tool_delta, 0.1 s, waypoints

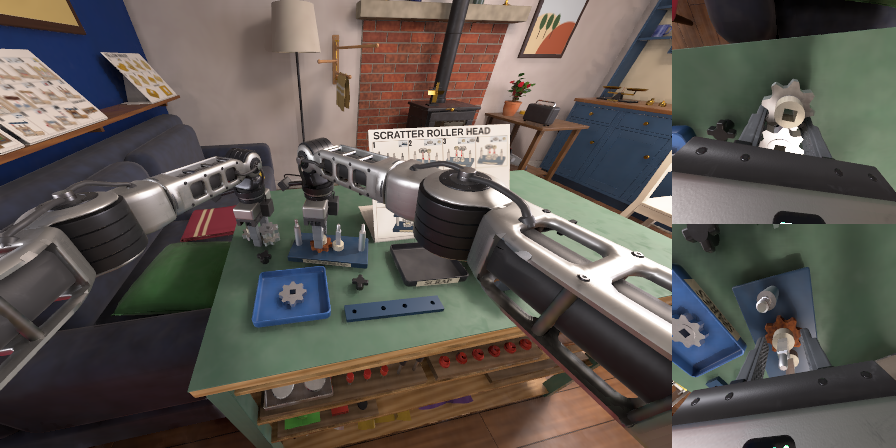R -39 364 441, 0 100 0, 13 0 99, 46. L -207 397 483, 0 100 0, 13 0 99, 44. Base. Head -1 36. Camera 416, 0 59 80, 100 0 0

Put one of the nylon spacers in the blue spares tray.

R499500504500500499500 L500500497500500500488 B500500500 E501500
